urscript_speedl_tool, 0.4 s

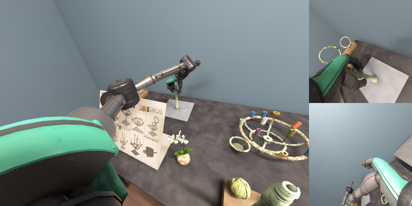R 432 -12 0, -58 -4 81, 81 5 58, 96, tips 15 -12 123, 21 106 124, 4 106 125, -13 107 122, -28 104 102. L 85 370 624, 1 100 0, 59 -1 -80, 30, tips 15 -25 125, 24 -69 125, 7 -69 125, -10 -40 66, -21 -39 60. Base. Head 48 28. Camera 523, -9 57 81, 99 15 0

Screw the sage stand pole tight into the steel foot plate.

speedl(in_tool([0.000, 0.000, 0.000, 0.00, 0.00, 0.00]), a=5) # right
rq_move(0) # right
set_thumb([0.000, 0.000, 0.000]) # right
set_index([0.000, 0.000, 0.000]) # right
set_middle([0.000, 0.000, 0.000]) # right
set_ring([0.000, 0.000, 0.000]) # right
set_little([0.000, 0.000, 0.000]) # right
speedl(in_tool([0.001, -0.001, 0.000, 0.01, -0.01, 0.03]), a=5) # left
rq_move(230) # left
set_thumb([0.000, -0.023, 0.000]) # left
set_index([0.000, 0.027, 0.002]) # left
set_middle([0.000, 0.027, 0.002]) # left
set_ring([0.000, 0.000, 0.000]) # left
set_little([0.000, 0.000, 0.000]) # left
set_base([0.000, 0.000, 0.000])
set_head([0.00, 0.00])
